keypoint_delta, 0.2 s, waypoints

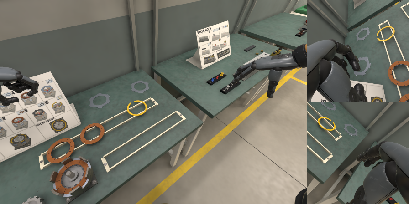R 361 322 369, 0 100 -1, -71 0 71, 96, tips 17 -13 122, 29 106 123, 6 107 125, -18 107 121. L -430 320 308, 0 100 0, -59 0 -81, 12, tips 17 -26 108, 26 -66 109, 6 -44 74, -13 -41 67. Base. Camera 633, 0 74 67, 100 0 0

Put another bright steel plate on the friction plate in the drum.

R500500500500500499500500499t500500500r500500500 L500500500500500500500500500t500500500i500500501m500500500r500500499 B500500572
